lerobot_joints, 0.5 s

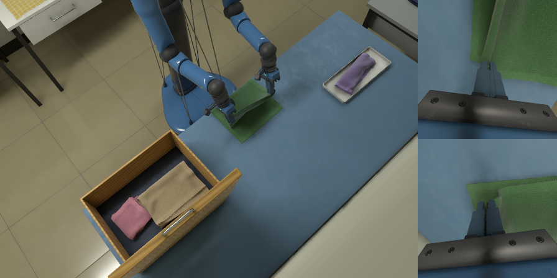R joints -5 12 89 2 -82 -86, 586 -165 920, 33 7 -94, -94 1 -33, 7. L joints -12 14 86 4 -80 101, 588 93 919, 33 -14 -93, -94 0 -34, 3. Torso joints 786. Base. Camera 1214 -688 2425, -37 23 -90, 64 77 -7
{"right_j1.pos": -4.7, "right_j2.pos": 12.5, "right_j3.pos": 88.9, "right_j4.pos": 2.3, "right_j5.pos": -81.6, "right_j6.pos": -85.5, "right_grip.pos": 7, "left_j1.pos": -12.0, "left_j2.pos": 14.1, "left_j3.pos": 86.3, "left_j4.pos": 3.8, "left_j5.pos": -79.6, "left_j6.pos": 100.7, "left_grip.pos": 3, "t1.pos": 785.6, "forward.pos": 0.0, "left.pos": 0.0, "turn_left.pos": 0.0}

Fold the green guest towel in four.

{"right_j1.pos": -4.0, "right_j2.pos": 21.4, "right_j3.pos": 70.2, "right_j4.pos": 3.2, "right_j5.pos": -76.2, "right_j6.pos": -86.5, "right_grip.pos": 7, "left_j1.pos": -10.6, "left_j2.pos": 22.9, "left_j3.pos": 67.3, "left_j4.pos": 5.2, "left_j5.pos": -73.9, "left_j6.pos": 98.8, "left_grip.pos": 0, "t1.pos": 785.6, "forward.pos": 0.1, "left.pos": 0.0, "turn_left.pos": 0.0}
